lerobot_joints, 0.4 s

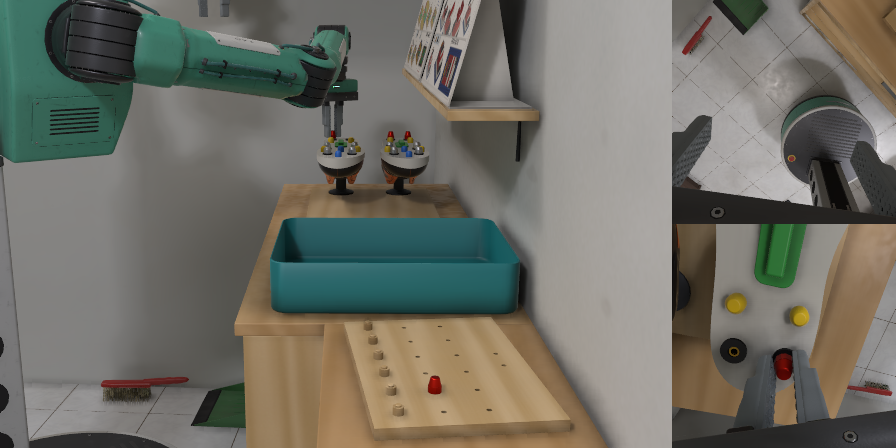R joints 79 -5 -68 51 -114 100 153, 706 79 164, 0 -1 -100, -98 20 0, 15. L joints 143 53 -125 94 120 -98 34, 552 373 437, 0 0 -100, 0 -100 0, 110. Torso joints 610. Base. Camera -349 -1545 431, 53 81 -24, 84 -55 0
{"right_j1.pos": 78.8, "right_j2.pos": -4.9, "right_j3.pos": -68.4, "right_j4.pos": 51.1, "right_j5.pos": -113.6, "right_j6.pos": 100.0, "right_j7.pos": 153.4, "right_grip.pos": 13, "left_j1.pos": 142.8, "left_j2.pos": 52.9, "left_j3.pos": -125.0, "left_j4.pos": 94.0, "left_j5.pos": 119.7, "left_j6.pos": -98.0, "left_j7.pos": 33.7, "left_grip.pos": 100, "t1.pos": 610.1, "forward.pos": 0.0, "left.pos": 0.0, "turn_left.pos": 0.0}

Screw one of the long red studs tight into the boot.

{"right_j1.pos": 78.6, "right_j2.pos": -4.7, "right_j3.pos": -68.2, "right_j4.pos": 51.4, "right_j5.pos": -113.6, "right_j6.pos": 99.8, "right_j7.pos": 153.9, "right_grip.pos": 27, "left_j1.pos": 142.8, "left_j2.pos": 52.9, "left_j3.pos": -125.0, "left_j4.pos": 94.0, "left_j5.pos": 119.7, "left_j6.pos": -98.0, "left_j7.pos": 33.7, "left_grip.pos": 100, "t1.pos": 610.1, "forward.pos": 0.0, "left.pos": 0.0, "turn_left.pos": 0.0}
